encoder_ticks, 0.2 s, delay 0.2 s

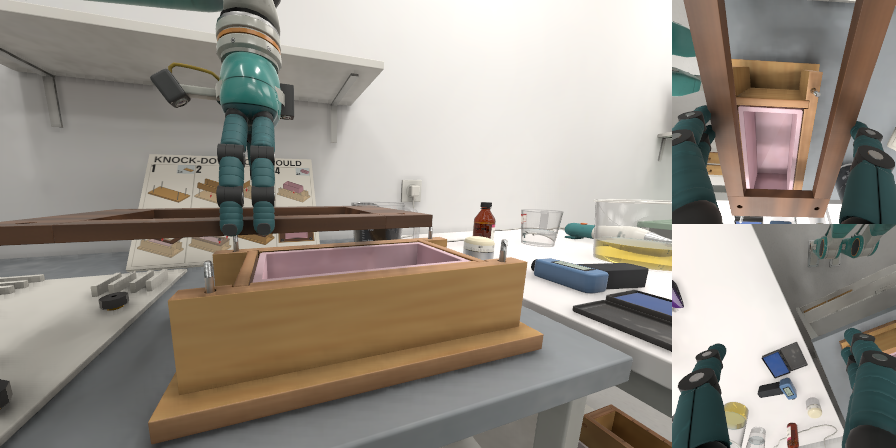R joints -19 109 70 116 -59 108 133, 317 -369 257, 0 -1 -100, 1 100 -1, 126, tips 0 -75 146, 12 74 147, -12 74 147. L joints 114 63 -75 113 -74 91 97, 430 126 149, -1 1 -100, 93 37 0, 126, tips 0 81 142, 12 -82 142, -12 -82 141. Torso joints 437. Base. Head 7 9. Camera 196 11 173, 98 11 -15, 12 -99 0
1833,3291,2844,3368,1371,3276,3566,126,0,-75,146,12,74,147,-12,74,147,3345,2762,1195,3328,1208,3084,3151,126,0,81,142,12,-82,142,-12,-82,141,437,0,0,2048,2124,2146

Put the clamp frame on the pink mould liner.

1833,3291,2844,3369,1372,3276,3567,126,0,-75,146,12,74,147,-12,74,147,3385,2576,1176,3186,1191,3077,3195,126,0,58,150,12,-63,148,-12,-63,148,437,0,0,2048,2122,2146
